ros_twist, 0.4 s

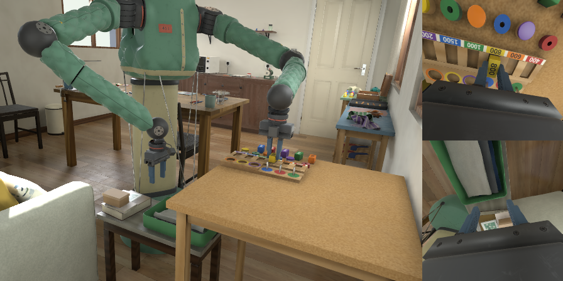R 567 -224 641, 0 0 -100, 56 -83 0, 60. L 890 95 804, 0 0 -100, 82 57 0, 21. Base. Camera 1693 -609 1151, -84 47 -28, 47 88 5

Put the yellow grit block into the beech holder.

right_twist: {linear: {x: 0.000, y: 0.000, z: 0.000}, angular: {x: 0.00, y: 0.00, z: 0.00}}
right_gripper: {position: 0.060}
left_twist: {linear: {x: 0.000, y: 0.000, z: -0.018}, angular: {x: 0.00, y: 0.00, z: 0.00}}
left_gripper: {position: 0.016}
cmd_vel: {linear: {x: 0.000, y: 0.000}, angular: {z: 0.000}}
